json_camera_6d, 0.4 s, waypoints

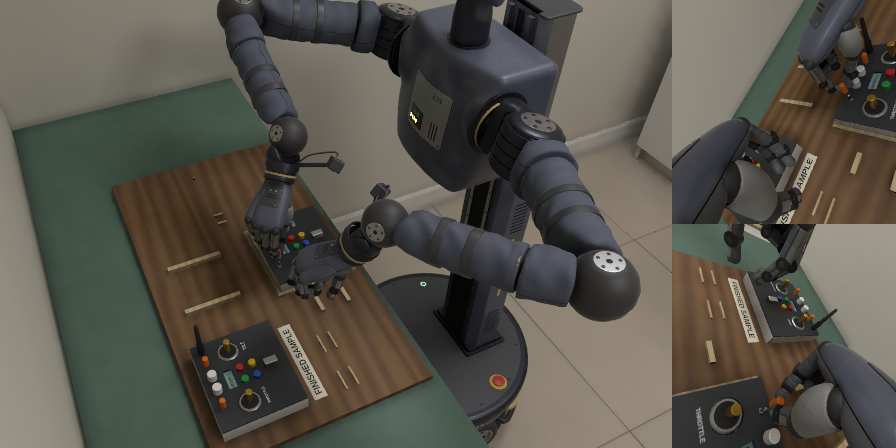R -113 51 1287, -2 75 66, -33 62 -71, 0, tips 15 37 125, 16 57 125, 6 45 63, -10 43 56, -22 42 51. L -28 116 1148, -1 72 69, 98 13 -12, 23, tips 15 -28 125, 23 -66 126, 7 -66 125, -10 -40 66, -22 -39 60. Base. Camera 1018, 1 -72 -69
{"right": {"position": [-0.113, 0.051, 1.287], "rotation": [0.944, 0.231, -0.234, -0.328, 0.617, -0.715], "gripper": 0.000, "thumb": [0.015, 0.037, 0.125], "index": [0.016, 0.057, 0.125], "middle": [0.006, 0.045, 0.063], "ring": [-0.010, 0.043, 0.056], "little": [-0.022, 0.042, 0.051]}, "left": {"position": [-0.028, 0.116, 1.148], "rotation": [0.180, -0.678, 0.713, 0.984, 0.131, -0.123], "gripper": 0.023, "thumb": [0.015, -0.028, 0.125], "index": [0.023, -0.066, 0.126], "middle": [0.007, -0.066, 0.125], "ring": [-0.010, -0.040, 0.066], "little": [-0.022, -0.039, 0.060]}, "base": [0.000, 0.000, 0.000]}

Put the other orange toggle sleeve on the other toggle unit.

{"right": {"position": [-0.113, 0.052, 1.289], "rotation": [0.946, 0.227, -0.233, -0.325, 0.623, -0.712], "gripper": 0.000, "thumb": [0.017, 0.048, 0.121], "index": [0.017, 0.047, 0.122], "middle": [0.006, 0.045, 0.063], "ring": [-0.010, 0.043, 0.056], "little": [-0.021, 0.041, 0.051]}, "left": {"position": [-0.028, 0.115, 1.148], "rotation": [0.180, -0.678, 0.713, 0.984, 0.131, -0.123], "gripper": 0.023, "thumb": [0.015, -0.028, 0.125], "index": [0.023, -0.066, 0.126], "middle": [0.007, -0.067, 0.125], "ring": [-0.010, -0.040, 0.066], "little": [-0.021, -0.039, 0.060]}, "base": [0.000, 0.000, 0.000]}
